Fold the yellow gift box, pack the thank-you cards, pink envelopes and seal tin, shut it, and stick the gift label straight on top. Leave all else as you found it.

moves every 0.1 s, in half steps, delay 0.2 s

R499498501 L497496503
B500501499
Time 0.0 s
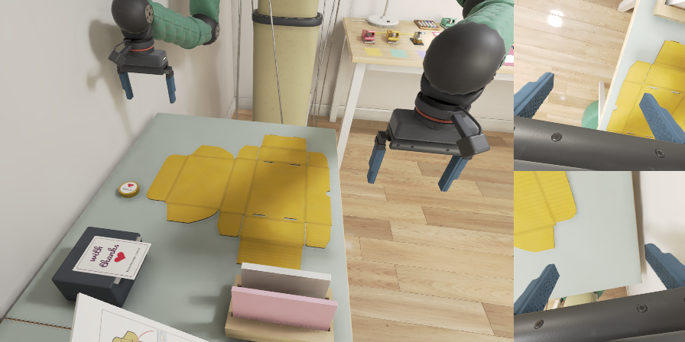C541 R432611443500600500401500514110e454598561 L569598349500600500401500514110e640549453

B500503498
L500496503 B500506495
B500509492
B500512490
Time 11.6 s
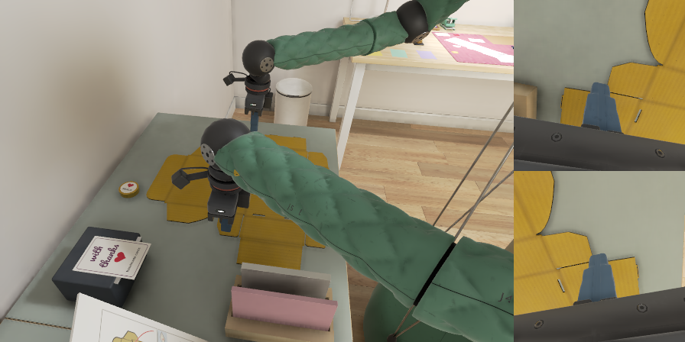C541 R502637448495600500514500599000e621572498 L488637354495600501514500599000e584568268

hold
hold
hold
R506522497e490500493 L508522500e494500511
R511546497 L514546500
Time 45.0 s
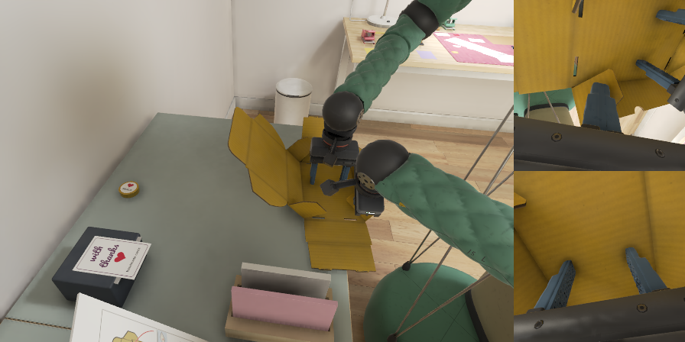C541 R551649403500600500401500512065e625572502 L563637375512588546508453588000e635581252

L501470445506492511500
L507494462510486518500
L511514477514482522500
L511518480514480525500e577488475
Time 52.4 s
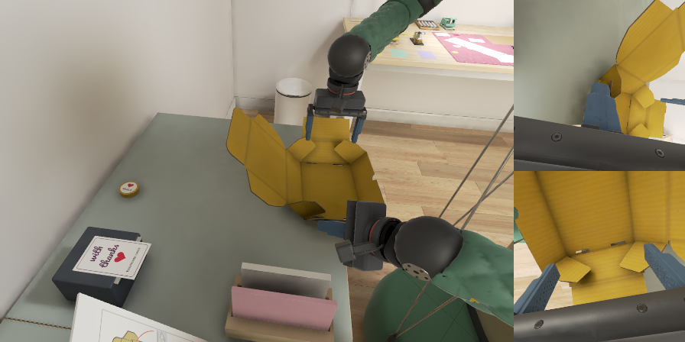C541 R552623420499600500400499506108e627560519 L536628349451558565507428569000e660573236

R502536518
R501538501
R503530500
R503516500
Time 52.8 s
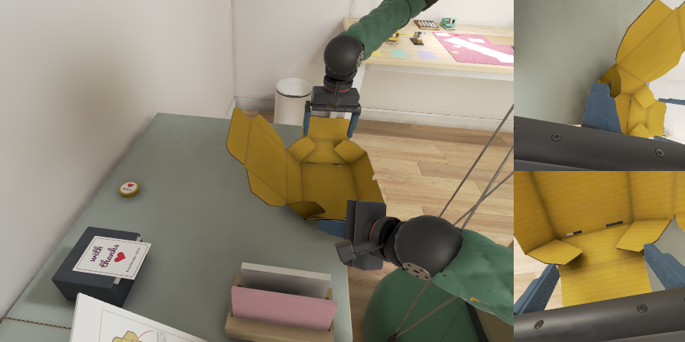C541 R552628429500600500400500505108e632556525 L536627350451558565507429570000e660573236

R503508500
R507508496
R510510490500500497485
R510512487 L500498500
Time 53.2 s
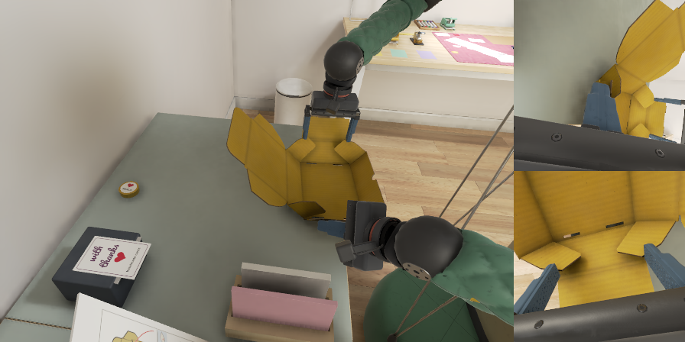C541 R552630429498600500400498506108e632557524 L536627350451558565507428570000e660573236

R508514489499500499472
R506514491
R503512491499500499487
R503516491
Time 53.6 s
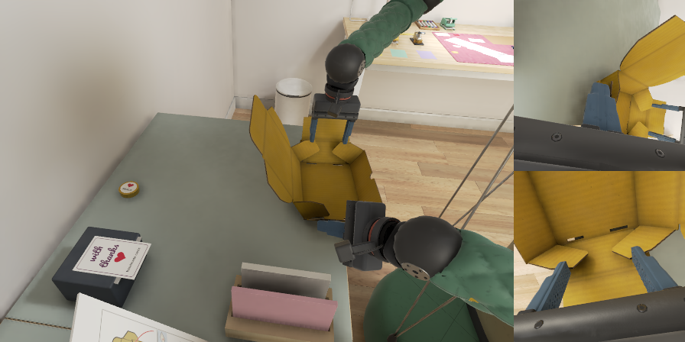C541 R553631427499600500400499506079e632558523 L536628350451558565507428570000e659573236

R501514493500500500488
R503518491
R501516490500500500487
R501522490
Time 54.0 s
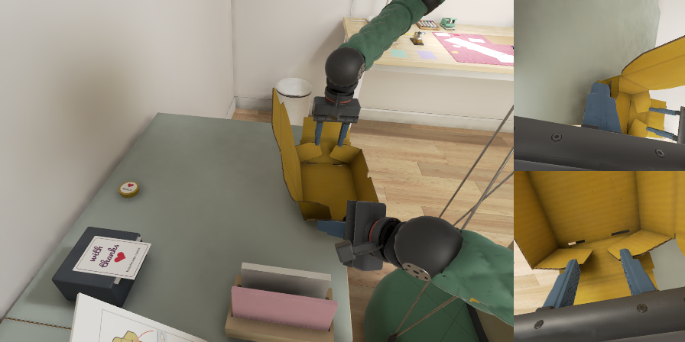C541 R553632425499600501400499506052e632559522 L536628349451558565507428570000e659573236

R501518490497500500489
R503524491
R501520493500500500495
hold
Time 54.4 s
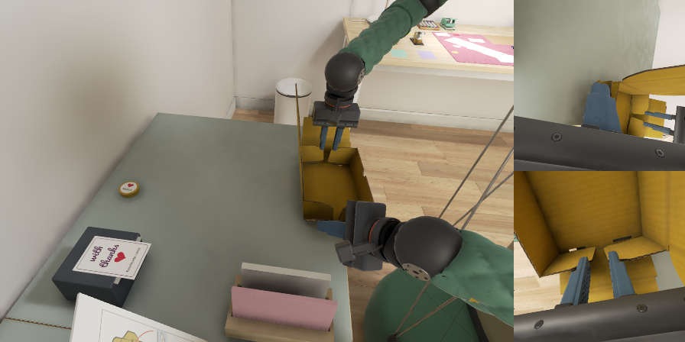C541 R553635423500600500400500506024e631560520 L536628349451558565507428570000e659573236

R503514500
hold
hold
R503512503 L512486517496496501500
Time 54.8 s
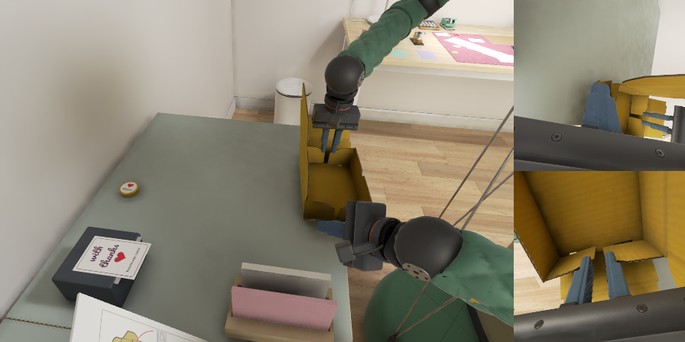C541 R553636422500600500400500506017e631561519 L536628349451558565507428570000e659573236

L520474531490492502500
L522468544487492502500
L516468549484494502500
L509472554483496500500
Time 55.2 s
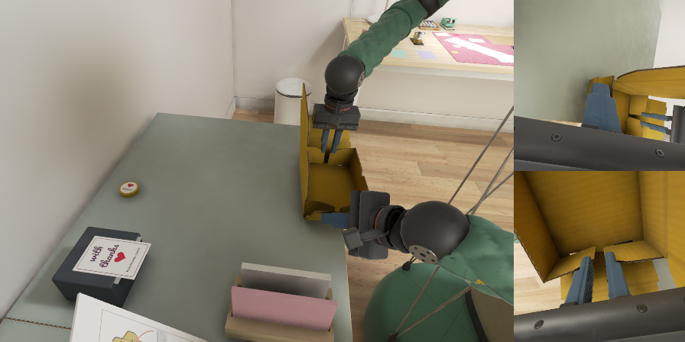C541 R553636422500600500400500506017e631561519 L538625353448560561505432573000e664576242

L506476556483498500510
L503482551486500500507
L503490542492500500520
L503500531
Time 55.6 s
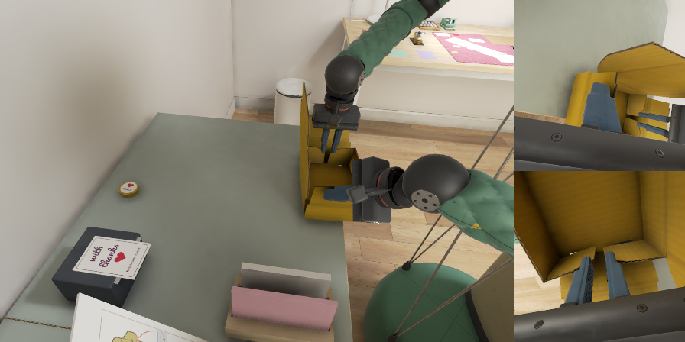C541 R553636422500600500400500506017e631561519 L540620364447567552504441580000e669585257

L503508523504500501526
L503514517507500501500
L503516517508500500516
L503518514507500499500
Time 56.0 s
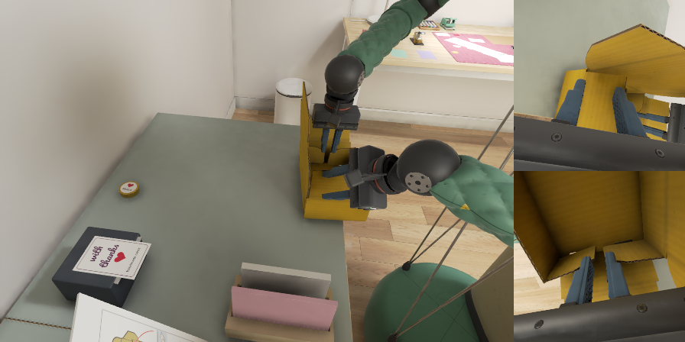C541 R553636422500600500400500506017e631561519 L540620370446567551504441581036e669588264

L503520511508500500516
L501522507508500500500
L503524506507500499507
L501522507
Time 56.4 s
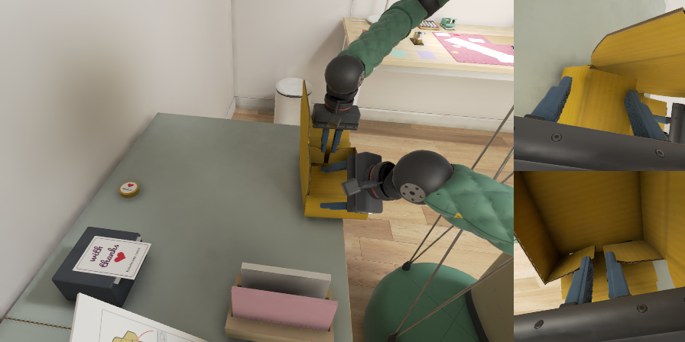C541 R553636422499600500400500506017e631561519 L540625373446564555504436577068e669588266

L502522510500500500497
L503516514493500501500
L503512517483500500489
L502510516477502500500
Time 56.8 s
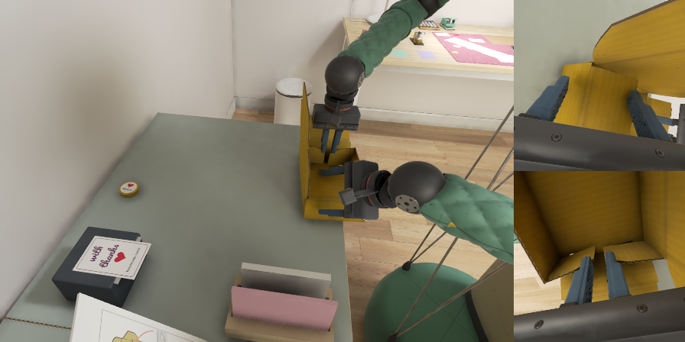C541 R553636422499600500400499506017e631561519 L540630374446563556503435576072e669589267

L502510510476502502500
L501508504476500502500e492510528
L501508504477500500497
L500508503477500500500
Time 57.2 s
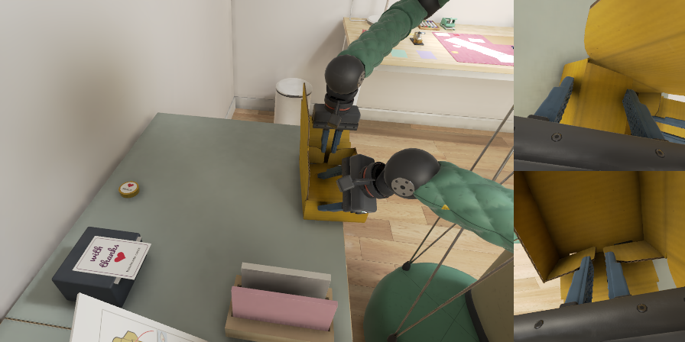C541 R553636422499600500400499506017e631561519 L541632377446570547504447585064e670591273

L500508503479500502500
L501510501479500502500
L503508500479500502500
L501508499477500500500
